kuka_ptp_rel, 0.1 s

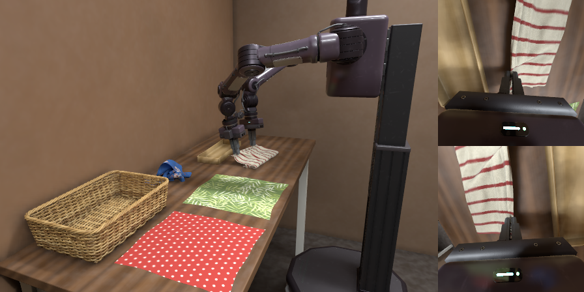R joints 84 27 -113 82 -61 8 67, 475 -106 52, -13 14 -98, 97 -18 -15, 2. L joints 84 9 -116 64 -64 17 48, 506 45 51, -17 -9 -98, -97 17 15, 5. Torso joints 777. Base. Camera 28 1334 489, 38 -88 -29, -92 -39 -3

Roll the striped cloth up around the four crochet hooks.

R: PTP_REL {A1 -0.48, A2 -0.30, A3 -0.18, A4 -0.95, A5 0.36, A6 0.08, A7 -0.54}
R: GRIP(2.9)
L: PTP_REL {A1 -0.53, A2 -1.27, A3 -0.54, A4 -2.15, A5 -0.25, A6 0.86, A7 -0.58}
